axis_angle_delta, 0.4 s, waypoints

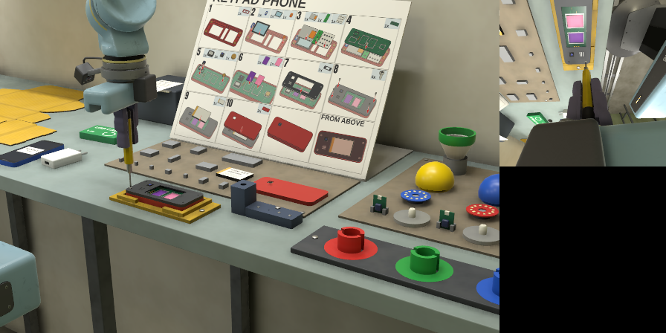R 405 -60 97, -1 0 -100, -98 -20 1, 12. Base. Camera -332 -830 421, 76 56 -34, 59 -81 -2

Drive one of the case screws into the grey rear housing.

position: -0.1 -0.6 -0.3; rotation: -0.01 -0.01 -1.00 54.9; gripper: 0.0
